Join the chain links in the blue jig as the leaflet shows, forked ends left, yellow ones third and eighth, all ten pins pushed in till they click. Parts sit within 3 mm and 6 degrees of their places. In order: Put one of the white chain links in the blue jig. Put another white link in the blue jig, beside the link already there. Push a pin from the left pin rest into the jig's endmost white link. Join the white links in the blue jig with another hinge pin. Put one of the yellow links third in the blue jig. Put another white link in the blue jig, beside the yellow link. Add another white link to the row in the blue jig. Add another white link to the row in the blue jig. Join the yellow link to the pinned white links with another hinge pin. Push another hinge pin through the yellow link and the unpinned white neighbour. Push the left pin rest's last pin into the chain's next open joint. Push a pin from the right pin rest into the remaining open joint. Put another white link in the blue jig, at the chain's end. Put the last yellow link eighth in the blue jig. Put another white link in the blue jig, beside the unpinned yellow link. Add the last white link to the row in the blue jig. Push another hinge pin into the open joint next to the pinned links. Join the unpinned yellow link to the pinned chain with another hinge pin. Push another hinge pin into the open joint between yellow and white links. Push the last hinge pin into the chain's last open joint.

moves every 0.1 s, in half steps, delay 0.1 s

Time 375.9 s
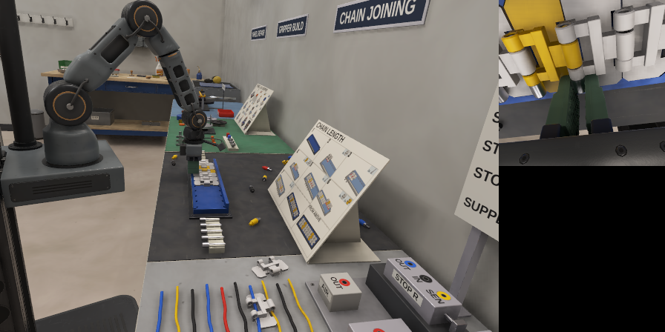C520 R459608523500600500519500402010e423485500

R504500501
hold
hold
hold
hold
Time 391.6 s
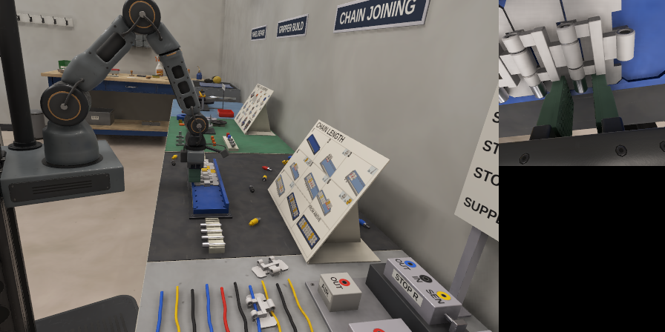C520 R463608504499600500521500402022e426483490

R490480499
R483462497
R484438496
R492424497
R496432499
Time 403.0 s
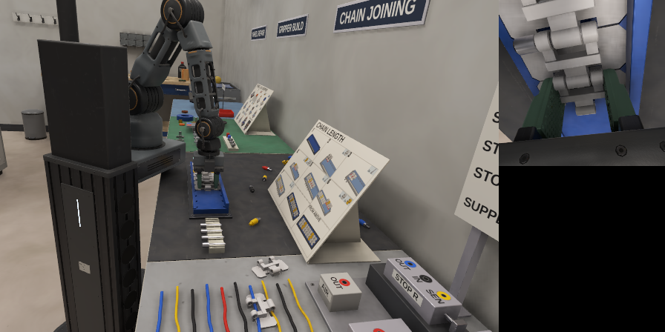C520 R475608494500600500598500520042e451478506

R501502504501498499511
hold
hold
hold
hold
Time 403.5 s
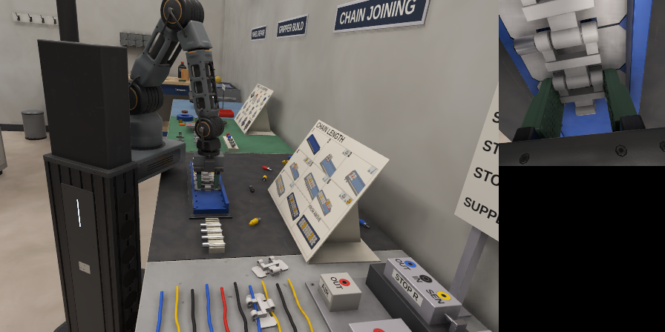C520 R476609494500600500598500520052e451478507

hold
R501486501
R501462501
R514450520500508500503
R540456551500520500500
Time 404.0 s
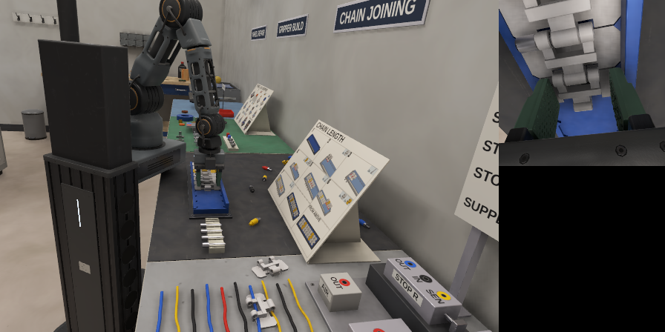C520 R476603495501600500598499520053e446474510

R562470576500528500500
R571482588501532501500
R574486593501536501500
R576488596500536500500
R575490598501536499500
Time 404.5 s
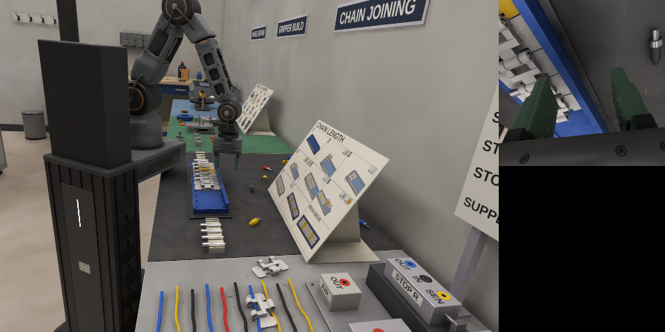C520 R493597516500600500600500492056e450475523

R574492596501536499500
R575496595501536499500
R576498593501536499500
R576500596503536500500
R576504596503536500500
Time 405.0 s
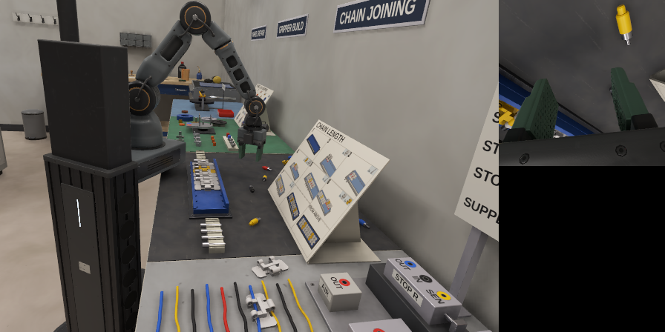C520 R514595541500600500592500460056e460481534

R575508595500536500500
R576510596500536500500
R576512596501536499500
R576514596501536499500
R575514592501534499500
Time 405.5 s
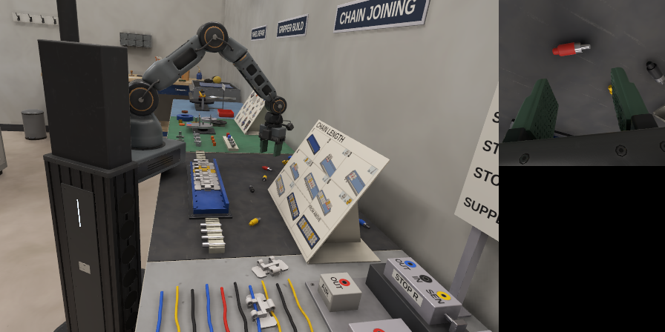C520 R534597566500600500574500432056e472496547

R574516590501534499500
R561522578501530499500
R541532552500520500500
R524530527501512499500
R511516508
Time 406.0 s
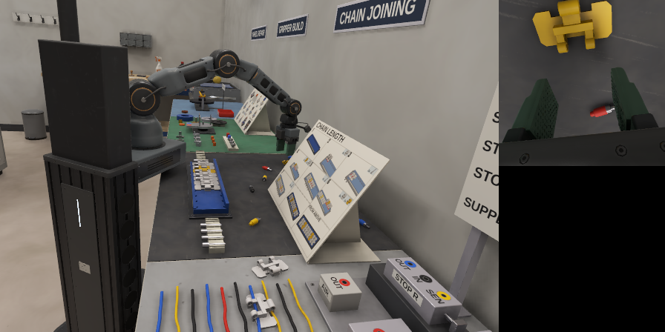C520 R549603585499600499555500416056e480516555

hold
hold
hold
R511510508
R521522516
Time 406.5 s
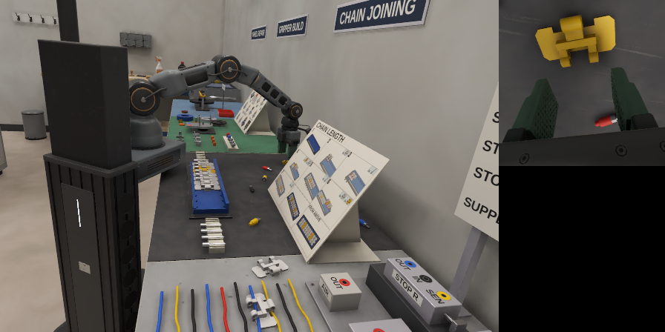C520 R550604586500600500554500416056e480518556

R525536517
R524540516
R514538511
R506534506500500500460
R501520501500500500460
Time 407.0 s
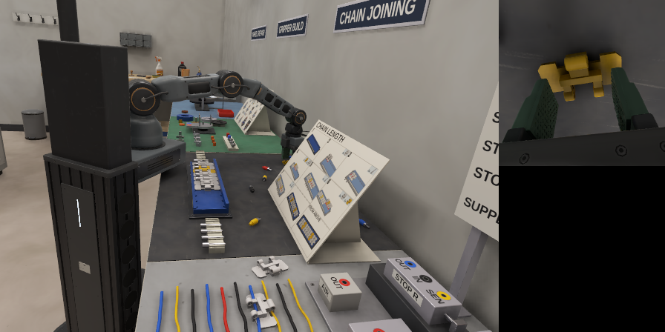C520 R555614589500600500554500416056e483532558

R500508500500500500460
hold
R500500500
R500500500500500500460
R500500500500500500490
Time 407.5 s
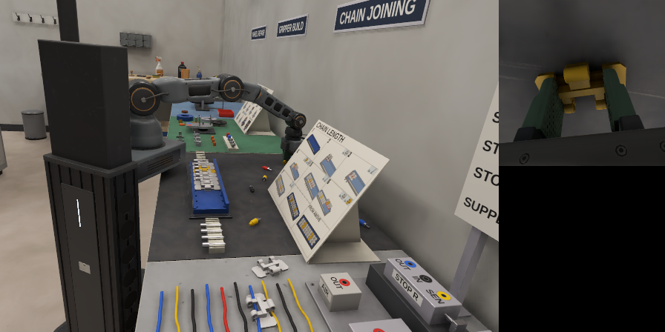C520 R555615589500600500554500416042e483533558

R500500500500500500490
R500500500500500500490
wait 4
R500478500
R499454499
R493430496
R480424492
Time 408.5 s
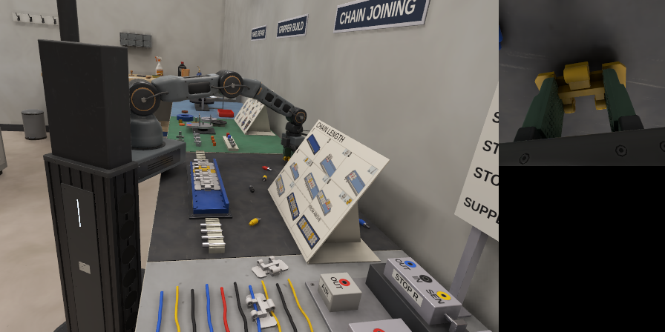C520 R555607589500600500554500416042e482526557

R456428479
R431442468
R417454462
R418464463
R434472470
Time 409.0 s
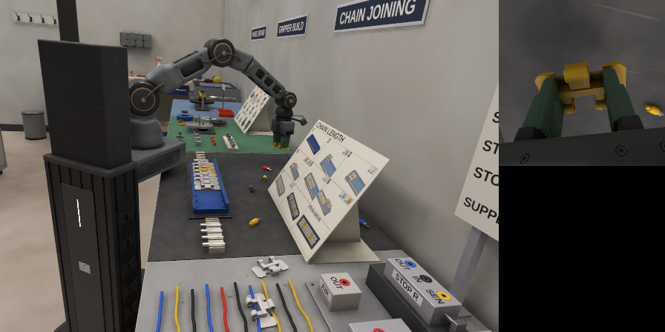C520 R538592581500600500554500416042e471498552

R452480477
R477490489
R494498497
hold
R500500500
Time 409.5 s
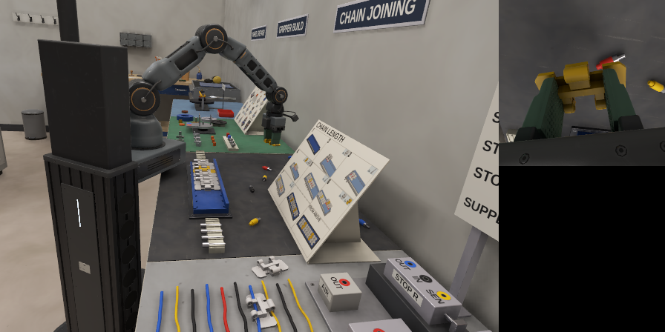C520 R531589579500600500554500416042e466492550

hold
B495500504
B487500511
B476500519
B467499527
R497500500 B459499534
